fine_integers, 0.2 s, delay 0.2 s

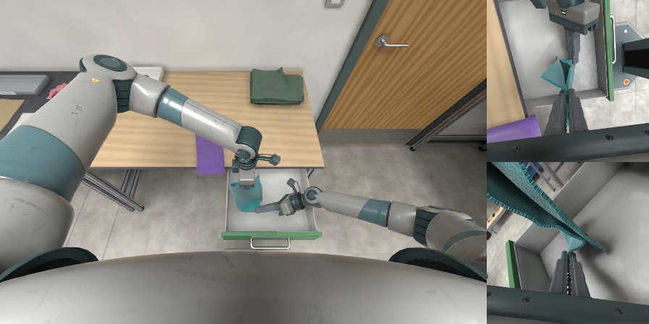R 380 -70 733, 0 79 -62, 58 -50 -64, 3. L 417 -11 920, -5 -1 -100, -100 0 5, 5. Base. Head 0 60. Camera 122 -2 1609, 50 0 -87, 0 -100 0
37953,-7047,73342,-21505,-6941,-3361,289,41706,-1147,92015,21998,-21922,-436,522,0,0,0,11,10452

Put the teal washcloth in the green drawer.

38772,-7088,72619,-22381,-4886,-2282,96,43301,-1288,89233,21790,-21658,-960,0,-4,-5,-4,11,10446
